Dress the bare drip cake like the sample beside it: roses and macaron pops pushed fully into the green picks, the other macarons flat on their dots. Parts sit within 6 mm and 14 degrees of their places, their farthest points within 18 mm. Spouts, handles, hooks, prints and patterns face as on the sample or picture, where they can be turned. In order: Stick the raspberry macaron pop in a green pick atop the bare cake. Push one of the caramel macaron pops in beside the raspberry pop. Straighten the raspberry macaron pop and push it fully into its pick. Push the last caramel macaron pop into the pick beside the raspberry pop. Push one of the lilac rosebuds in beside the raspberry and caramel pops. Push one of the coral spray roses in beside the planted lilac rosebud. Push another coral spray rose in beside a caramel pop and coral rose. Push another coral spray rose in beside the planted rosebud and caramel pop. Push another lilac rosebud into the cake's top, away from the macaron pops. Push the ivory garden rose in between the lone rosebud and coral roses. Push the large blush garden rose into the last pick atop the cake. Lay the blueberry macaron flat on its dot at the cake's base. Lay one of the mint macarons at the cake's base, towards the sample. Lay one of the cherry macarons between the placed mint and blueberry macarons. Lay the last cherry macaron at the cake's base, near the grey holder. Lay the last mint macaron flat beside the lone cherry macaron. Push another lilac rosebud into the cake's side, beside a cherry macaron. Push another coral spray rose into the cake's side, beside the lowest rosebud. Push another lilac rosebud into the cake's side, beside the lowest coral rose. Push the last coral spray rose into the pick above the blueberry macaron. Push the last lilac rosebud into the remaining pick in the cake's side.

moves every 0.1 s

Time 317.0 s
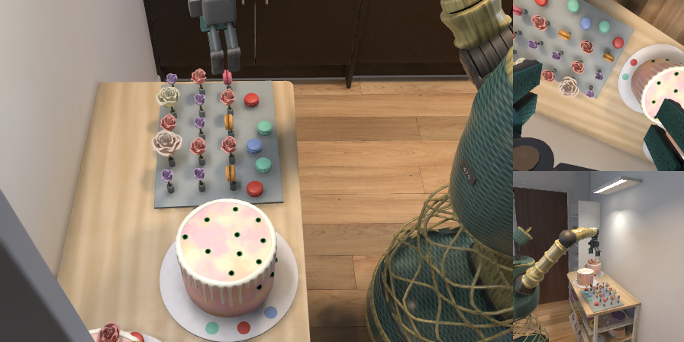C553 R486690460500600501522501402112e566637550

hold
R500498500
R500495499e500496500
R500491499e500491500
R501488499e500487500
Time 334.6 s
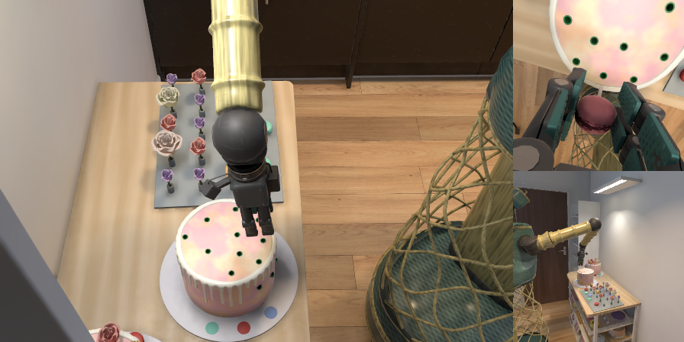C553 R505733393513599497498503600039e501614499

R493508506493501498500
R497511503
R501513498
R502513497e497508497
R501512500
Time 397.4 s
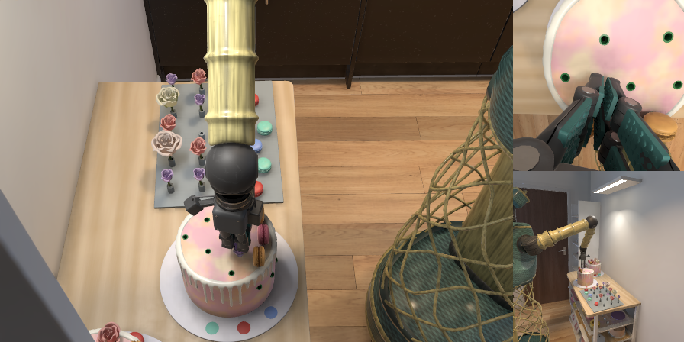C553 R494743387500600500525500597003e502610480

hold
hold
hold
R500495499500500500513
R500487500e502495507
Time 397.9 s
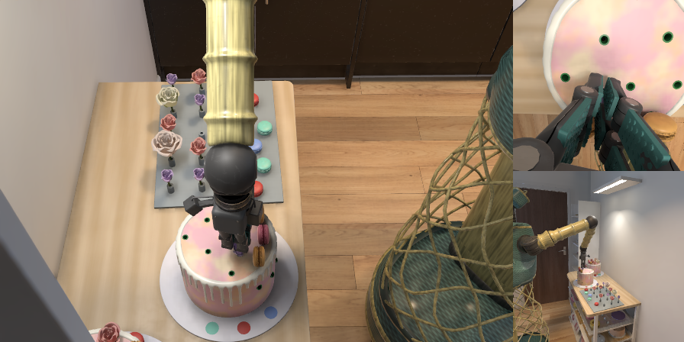C553 R493743387500600500525500597011e502610480

R500479503e503492514
R500477511500499499539
R497485526499499498500
R494497541499499497500
R492507549500499497500e500509548
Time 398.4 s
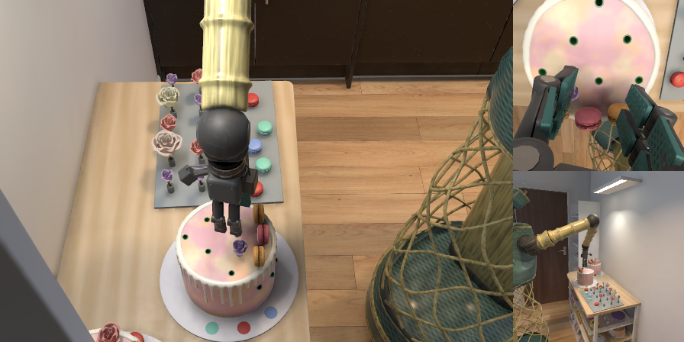C553 R492736400503600499523500597055e503607495

R493513551500500497500
R494515549500500497500
R494515548500499497500
R494515548500499497500e505517544
R494516549500499497500e507518545
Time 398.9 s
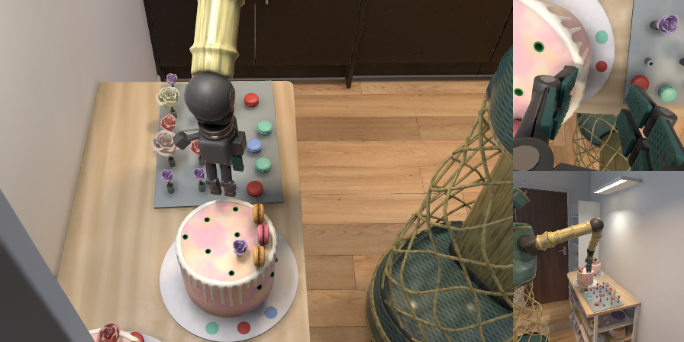C553 R488743425508600499522499597055e505614520

R493516549500499497500e509517544
R493515548500499497500e510518541
R494515547e512517541
R495515548500499498500e514518540
R494515549500499497500e515519539
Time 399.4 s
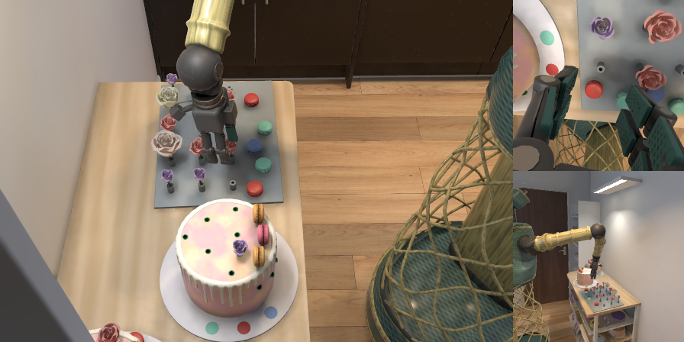C553 R484753454514599498520499598055e511624545

R493515548500499497500e516520537
R495516543501499498500e515519532
R496516536501500498500
R499513520
R502512506
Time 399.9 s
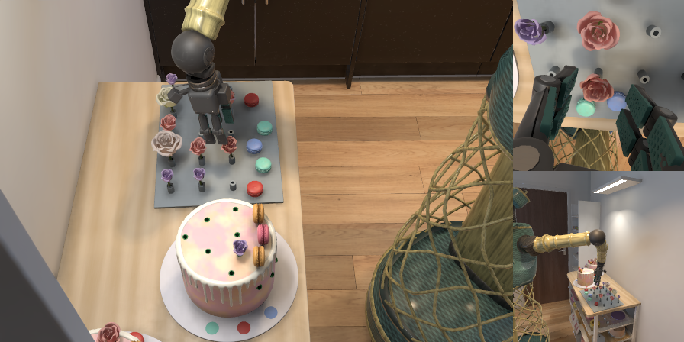C553 R481761473518598498520499598055e518634560

R502507499
hold
hold
hold
R500506500499500499500
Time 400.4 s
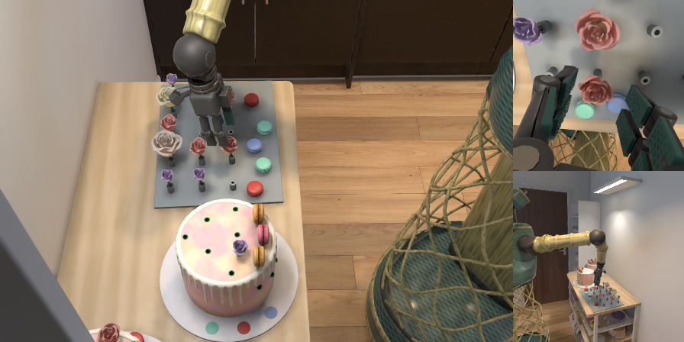C553 R482762473518598498520498598055e517634559

R500514500498500497500
R502523500498500497500
R504528500
R505523500e493509492
R503513500500500500500
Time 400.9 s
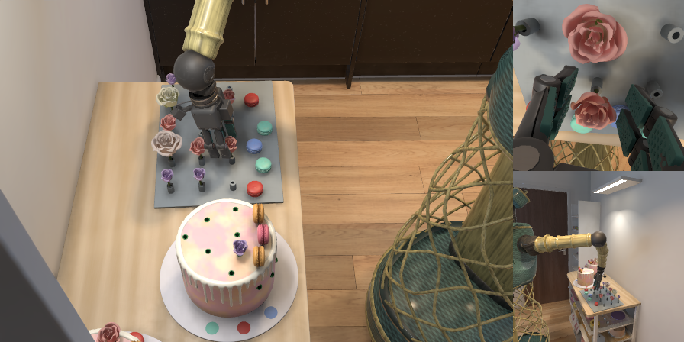C553 R483774473521598496519500598055e514638555

R502505500
hold
R501500499
R501500499500500500491
hold
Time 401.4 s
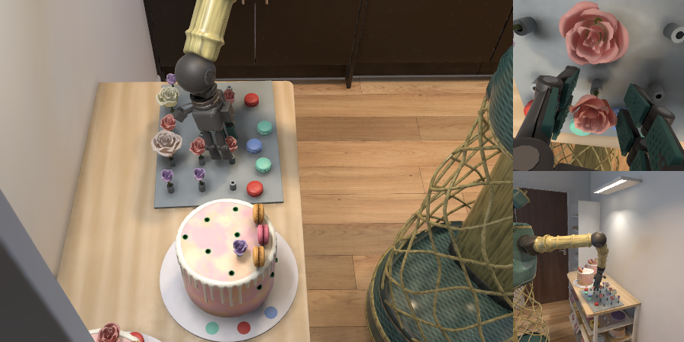C553 R483776473521598496519500598047e513638554

hold
hold
hold
hold
R501499500500500500497
hold
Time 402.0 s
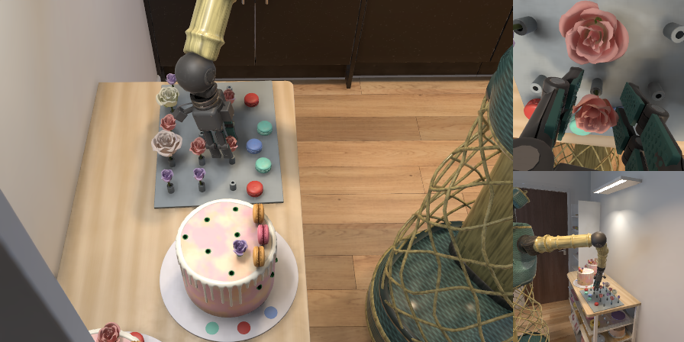C553 R483776473521598496520500598044e513638554

R500500500
hold
R501500499
R501500499
hold
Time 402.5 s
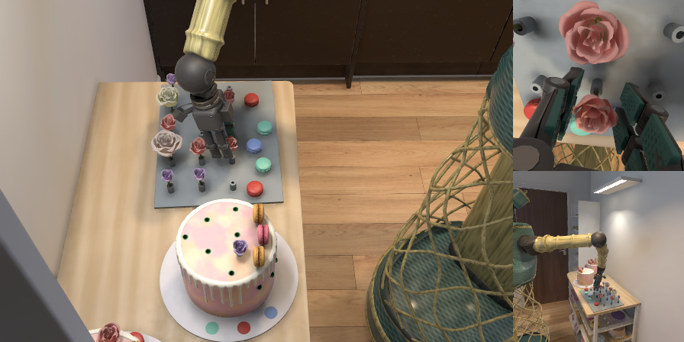C553 R483776473521598496519500598043e513638554

hold
R500494500
R500489500
R499484500
R499481500
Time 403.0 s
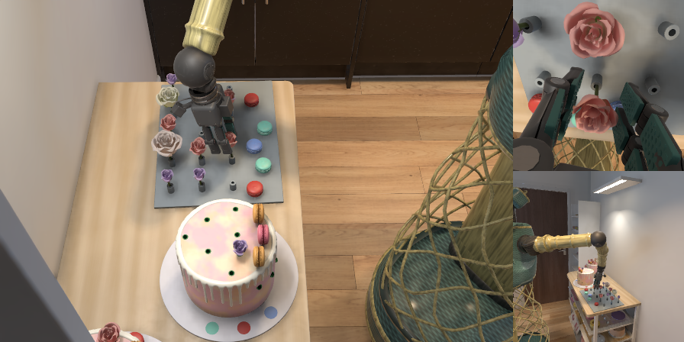C553 R483771473521598496520500598043e515637556

R498479499
R499479498
R500477489500500500500e503495503
R502475479
R504474466500500501500
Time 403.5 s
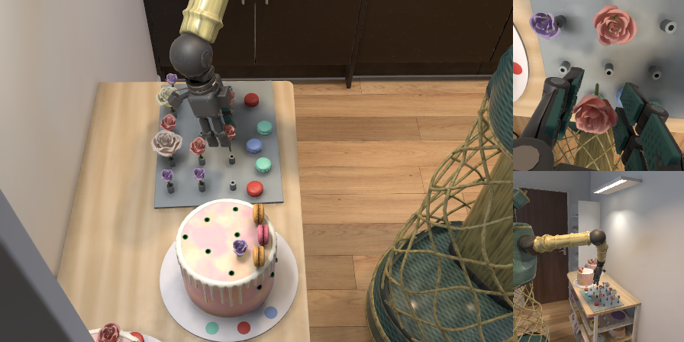C553 R483758467521598496520500598043e517634558

R505472456501501502500
R506471451501501502500
R506470450e487479465
R506471452500501501500e489481467
R506472454500501502500e491480466
